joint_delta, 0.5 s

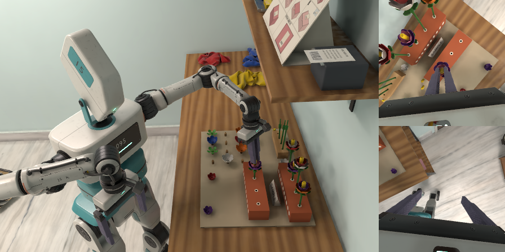R joints -31 137 57 105 132 -92 51, 384 -217 341, 0 0 -100, 0 -100 0, 128. L joints 112 64 -107 93 97 -84 18, 507 377 183, 15 -3 -99, -19 -98 0, 13. Torso joints 389. Base. Camera 945 -559 1164, -50 61 -61, 80 59 -8

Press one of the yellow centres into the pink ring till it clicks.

R499500500500500500500500 L516515479527486539512498 B500500500
